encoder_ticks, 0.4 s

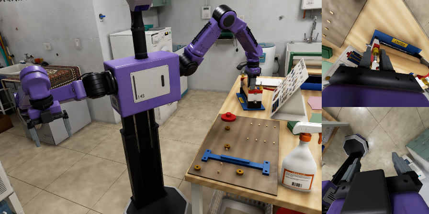R joints 114 118 96 132 -5 -163 90, 259 -460 270, 0 0 -100, 0 -100 0, 94. L joints 153 24 -77 108 45 -54 -21, 168 650 161, 1 0 -100, -90 44 -1, 27. Torso joints 803. Base. Camera 1044 -433 661, -81 42 -42, 49 87 -9
3349,3388,3141,3554,1987,189,3078,94,3791,2321,1173,3282,2555,1433,1813,27,803,0,0,2048

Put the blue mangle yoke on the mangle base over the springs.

3349,3388,3141,3555,1988,189,3078,94,3822,2225,1128,3264,2555,1293,1849,27,803,0,0,2048
